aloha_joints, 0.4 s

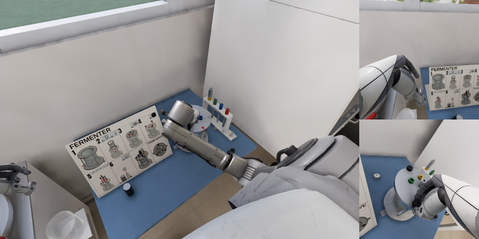R joints 9 25 -20 109 -10 -104 80, 540 -377 969, 0 1 -100, 48 -88 -1, 23, tips 15 31 134, 25 70 135, 7 69 135, -11 45 61. L joints 50 80 -85 134 4 -42 132, 538 203 1123, 12 -56 -82, -98 -21 0, 18, tips 16 -27 122, 18 -75 123, 7 -47 80, -11 -43 71. Torso joints 921. Base. Head -34 48. Camera 120 -44 1618, 55 -37 -74, -56 -83 0
[0.870, 1.396, -1.490, 2.343, 0.064, -0.725, 2.309, 0.17, 0.016, -0.027, 0.122, 0.018, -0.075, 0.123, 0.007, -0.047, 0.080, -0.011, -0.043, 0.071, 0.165, 0.431, -0.346, 1.895, -0.180, -1.808, 1.402, 0.22, 0.015, 0.031, 0.134, 0.025, 0.070, 0.135, 0.007, 0.069, 0.135, -0.011, 0.045, 0.061, 0.921, 0.000, 0.000, 0.000, -0.592, 0.838]

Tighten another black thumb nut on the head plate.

[0.871, 1.395, -1.490, 2.343, 0.065, -0.725, 2.309, 0.17, 0.016, -0.027, 0.122, 0.018, -0.075, 0.123, 0.007, -0.047, 0.080, -0.011, -0.044, 0.071, 0.148, 0.463, -0.359, 1.919, -0.149, -1.757, 1.345, 0.33, 0.014, 0.026, 0.134, 0.025, 0.075, 0.135, 0.007, 0.077, 0.135, -0.011, 0.044, 0.066, 0.921, 0.000, 0.000, 0.000, -0.591, 0.838]
